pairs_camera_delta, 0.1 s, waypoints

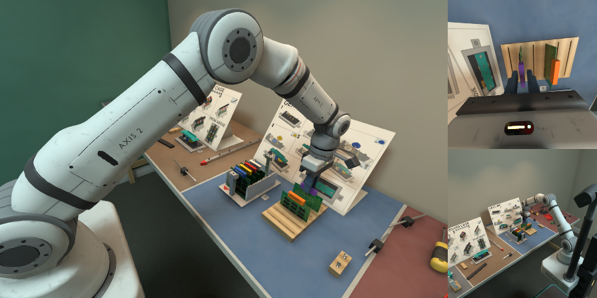R 274 123 651, -6 87 49, -78 27 -56, 19. Base. Camera 517, 3 -86 -51

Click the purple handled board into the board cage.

position x=+0 y=+0 z=+0 rotation rx=+0.1 ry=+0.3 rz=-0.4 grip=-18 | base forward=+0 left=+0 turn_left=-0.1
